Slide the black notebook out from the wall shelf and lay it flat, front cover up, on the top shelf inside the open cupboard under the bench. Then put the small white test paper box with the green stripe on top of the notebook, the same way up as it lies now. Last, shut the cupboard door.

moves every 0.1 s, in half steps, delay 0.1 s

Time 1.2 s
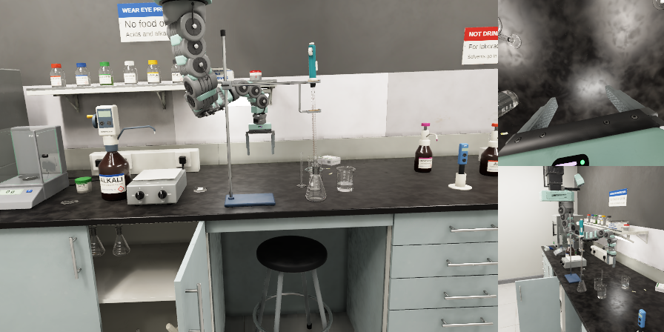C512 R511588703500600500400500500110e463517679

hold
B498502500
B492506500
B484513500
B476520500
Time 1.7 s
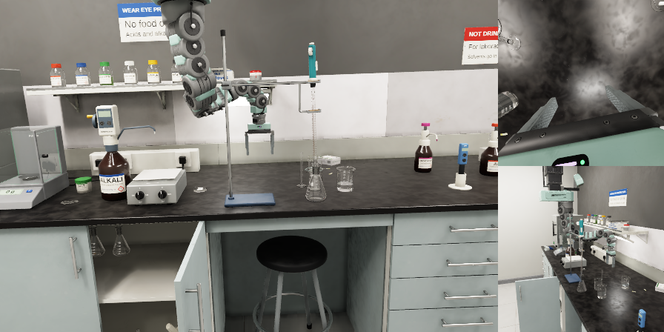C512 R509588700500600500400500500110e460517676

B469526499
B462531499
B457535499
B453538499
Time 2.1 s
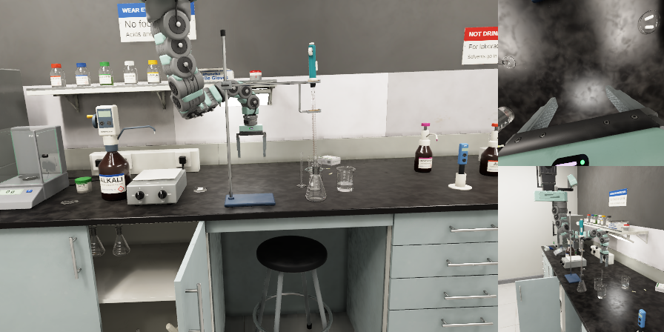C512 R496588684500600500400500501110e447517660

B450540499
B448542500
B448543500
B449542499
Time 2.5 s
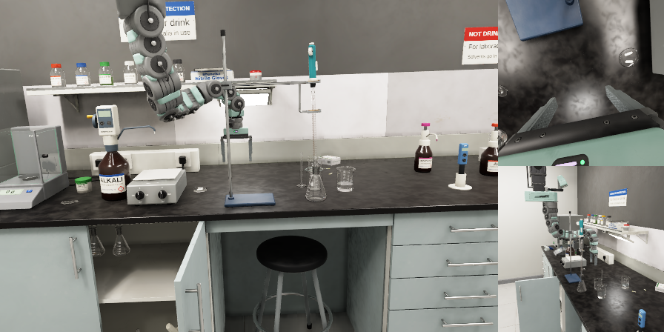C512 R477588661500600500400500501110e429517638

B451540499
B454538499
B459534499
B464529499
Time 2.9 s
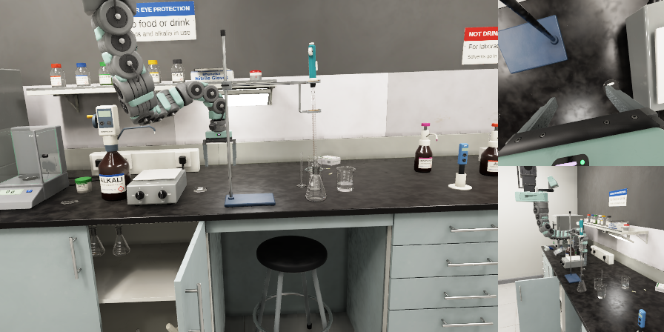C512 R461588641500600500400500501110e412517618

B470524500
B477519500
B485513500
B493506500
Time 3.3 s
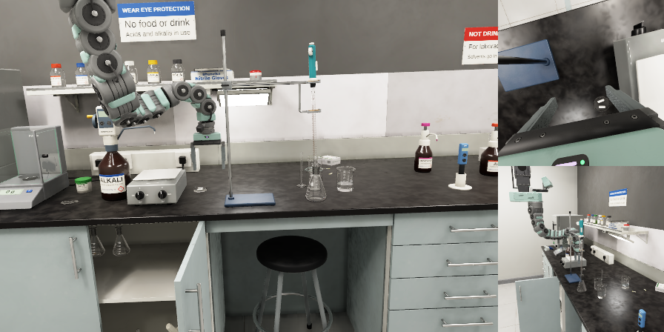C512 R452588630500600500400500501110e403517607

hold
hold
hold
hold
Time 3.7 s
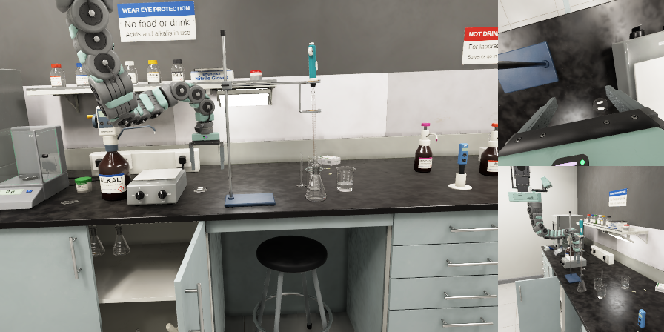C512 R452588630500600500400500501110e403517607

R494492508503504501500e501502502
R488480519505508502500e495500504
R477462538511514502500
R472450552517522505500
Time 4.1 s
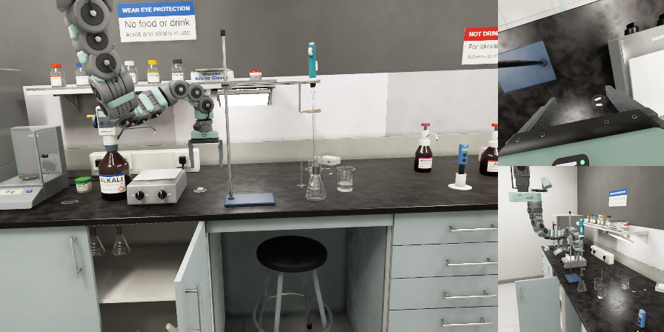C512 R450584634499600504400499507110e402516608

R470442564520530508500
R475440566524538508500e484468508
R477440566527544511500e487478505
R478446563529546515500e490486501
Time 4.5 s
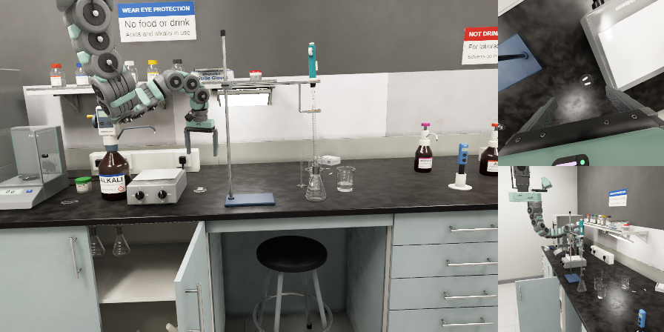C512 R444572648497598522406490532110e398510609

R478450563530546519500e488488496
R474452563532542523500e488494491
R470450559533538526500e492500488
R472446557534538530500e495506487
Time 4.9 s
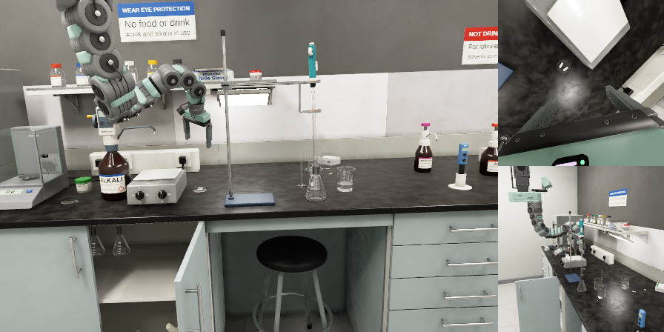C512 R439561661492589545423466554110e396508608

R471442555535534532500e495506485
R472438552534532535500e496512482
R476430547534530537500e498510482
R476424540535526538500e497510480
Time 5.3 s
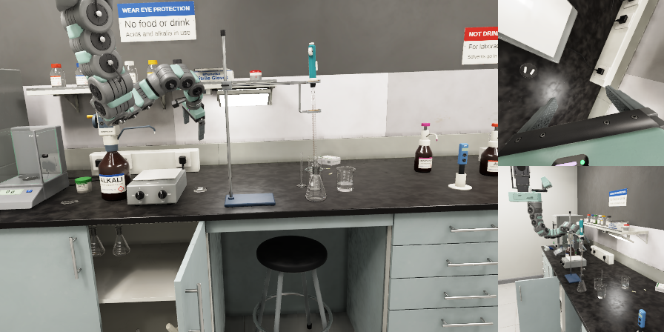C512 R433547672486573567449436558110e395510605

R477416536537524538500e495512480
R480410528537522538500e493512479
R483398523538520540500e496508482
R485390518538518542500e494506483
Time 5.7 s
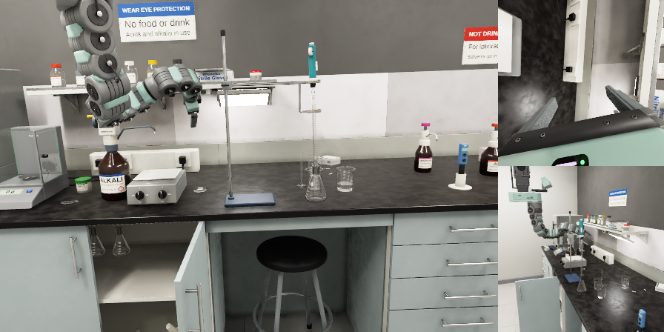C512 R429528678482548586480413544110e394512601

R493380511538516542500e496504484
R499376504539516539500e495506487
R511372502539516533500e498512488
R520374501535518528500e501518491
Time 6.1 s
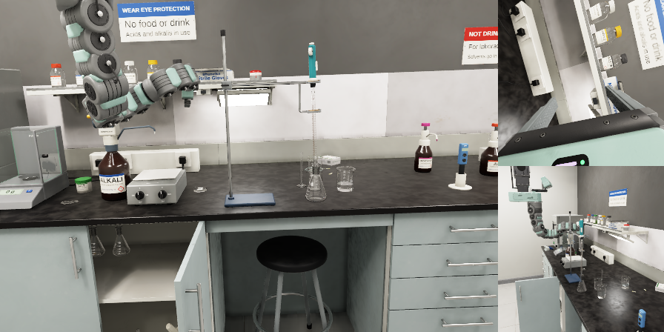C512 R429502679484517597509402519110e393513598

R531378504529522515500e512520498
R538386510522526501500e528528501
R539406514514526486500e551532501
R537422514506524476500e564524500
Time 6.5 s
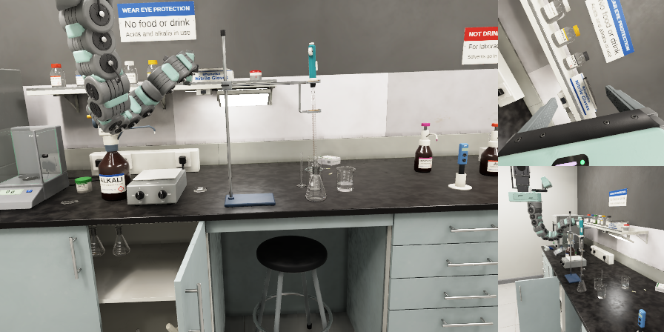C512 R436479681500502600514401502110e399517598

R530438513505522477500e558510501
R522456509502516482500e539500501
R514476503502510489500e520498501
R509488501
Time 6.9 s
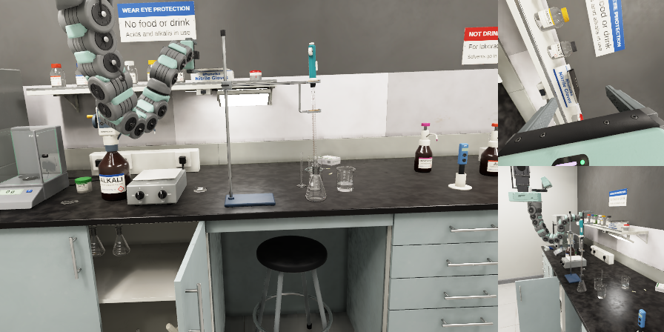C512 R441469683512500599501400500110e408518599

hold
hold
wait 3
R501502502
hold
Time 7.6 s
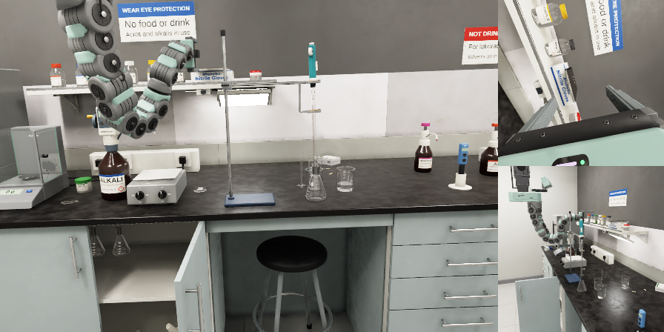C512 R441469683512500599500400500110e408518599

hold
R502500499500500500460
R503504509500500500460
R507508521500500500460
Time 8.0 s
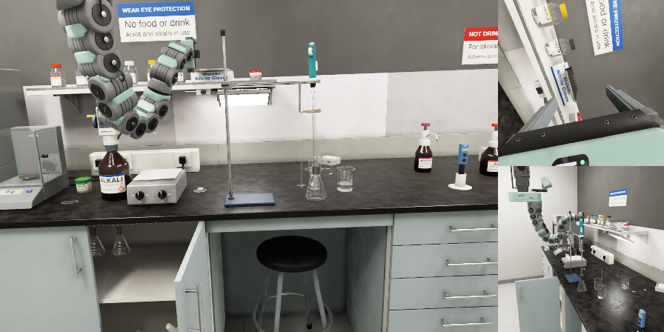C512 R441469683512500599500400500108e408518599

R512514538497500499460
R518520555497500499460
R521526569498502501460
R521532575498502501460
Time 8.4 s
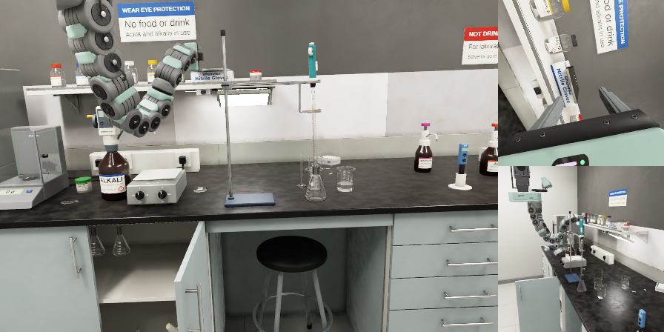C512 R445473694512501599500400501072e411518603

R521532582498502501466
R521530582
R516526573
R511524560
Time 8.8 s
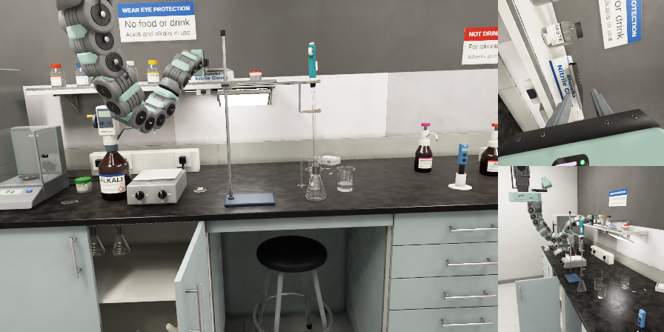C512 R449479711513502599500400502038e414518609

R506516540
R504506524
R502506512
hold
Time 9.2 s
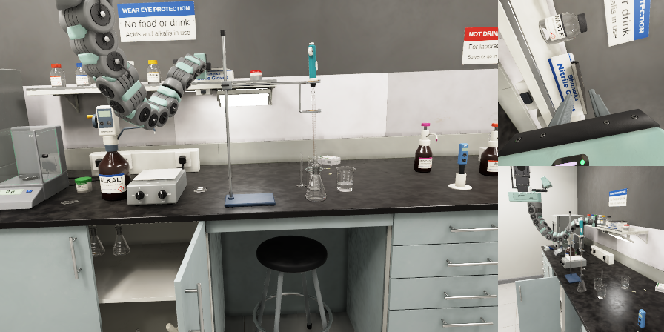C512 R450481717513502599500400502038e415518612

R500502500
hold
hold
R501500510500500500494
R503500520
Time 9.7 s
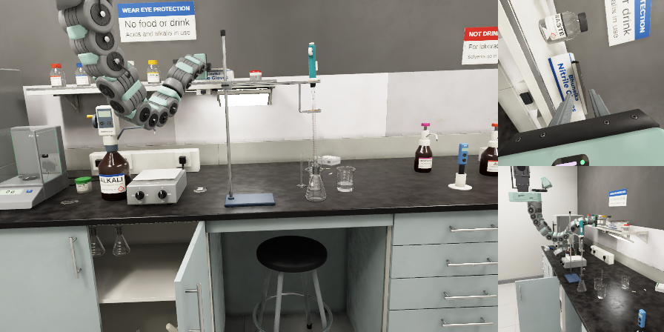C512 R450481717513502599500400502038e415518612

R505500537
R507498549
R506498553
R507498549
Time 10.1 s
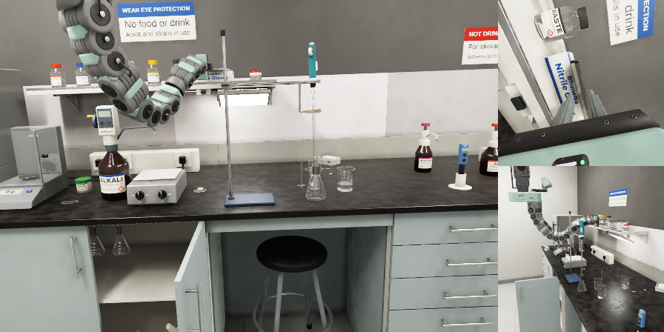C512 R451482726513502599500400502032e418514617

R506500540
R503504533
R502500523
R501500515
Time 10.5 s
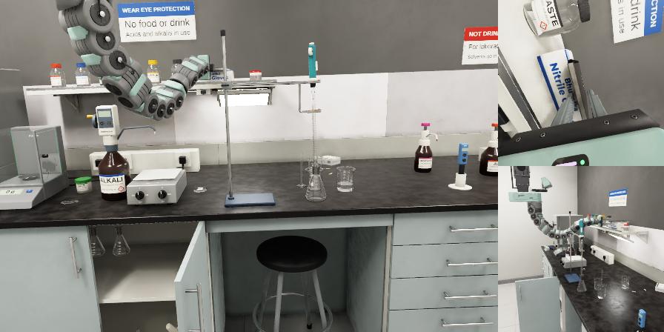C512 R452482734513502599500400502032e420512621

hold
hold
R500500500500500500468
hold
R500500500
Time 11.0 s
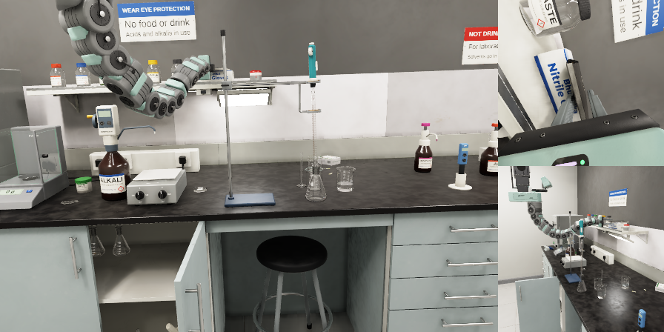C512 R452482735513502599500400502032e420511621

hold
hold
hold
hold
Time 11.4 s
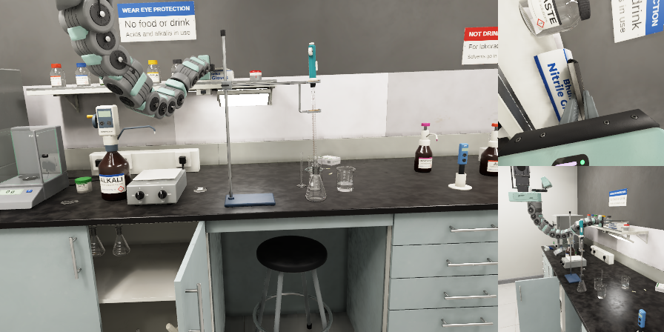C512 R452482735513501599500400501013e420511621

R500500500498500501500
hold
hold
hold
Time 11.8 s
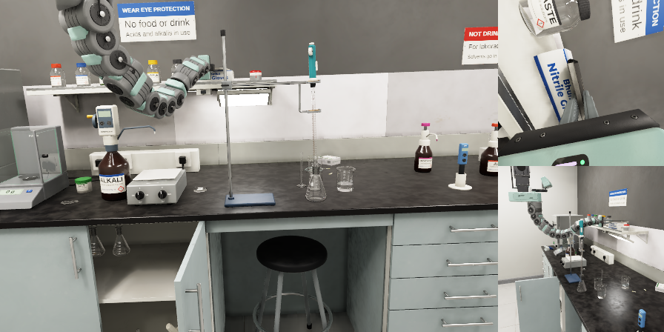C512 R452481735513502599500400502013e420511621

R499500496
R499498490
R497494474
R495492457
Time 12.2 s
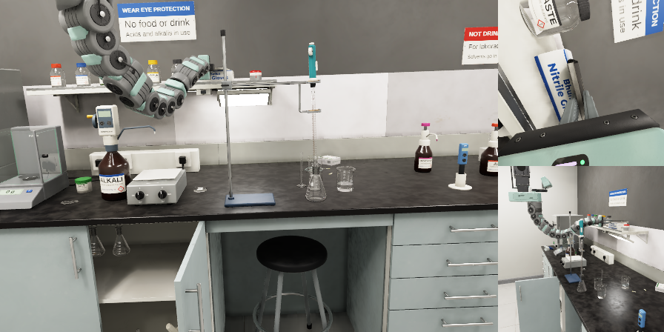C512 R452481734513502599500400502013e420512620

R492490437
R489486417504500501500
R488484402e479536446
R486482397e482534443
